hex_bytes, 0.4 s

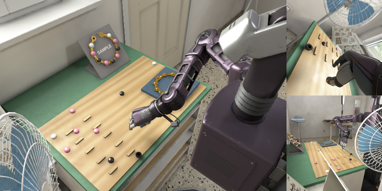R -29 729 542, -29 93 24, -90 -17 -41, 20, tips 12 17 104, 13 62 105, 5 37 62, -8 34 56, -18 33 50. Base. Camera 793, 0 71 70, 100 0 0

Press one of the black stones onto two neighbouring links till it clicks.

9A089777A71A5815B9BF7800800800800800800800800800800800800800800800800800800
